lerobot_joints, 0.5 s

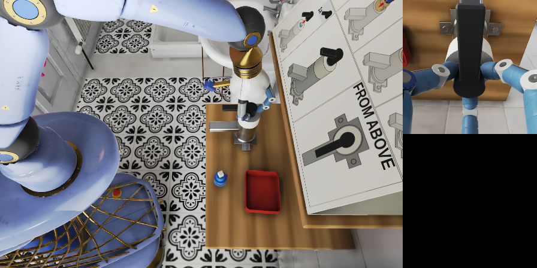R joints 9 30 2 90 -6 49 -41, 597 -88 933, 17 -8 -98, 79 61 9, 25, tips 0 -22 145, 18 11 145, -16 10 144. Torso joints 479. Camera 335 -405 1486, 18 47 -86, 92 -39 -3
{"j1.pos": 9.4, "j2.pos": 30.2, "j3.pos": 2.3, "j4.pos": 90.2, "j5.pos": -5.9, "j6.pos": 49.4, "j7.pos": -41.2, "grip.pos": 18, "thumb_x.pos": 0.0, "thumb_y.pos": -21.9, "thumb_z.pos": 145.5, "index_x.pos": 18.0, "index_y.pos": 10.8, "index_z.pos": 144.8, "middle_x.pos": -16.3, "middle_y.pos": 9.8, "middle_z.pos": 144.1, "t1.pos": 478.7}

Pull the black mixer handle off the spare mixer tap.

{"j1.pos": 4.8, "j2.pos": 23.6, "j3.pos": 0.4, "j4.pos": 96.4, "j5.pos": -10.2, "j6.pos": 42.7, "j7.pos": -35.1, "grip.pos": 7, "thumb_x.pos": 0.0, "thumb_y.pos": -10.7, "thumb_z.pos": 140.4, "index_x.pos": 6.0, "index_y.pos": 2.8, "index_z.pos": 137.8, "middle_x.pos": -6.3, "middle_y.pos": 2.6, "middle_z.pos": 137.9, "t1.pos": 478.8}
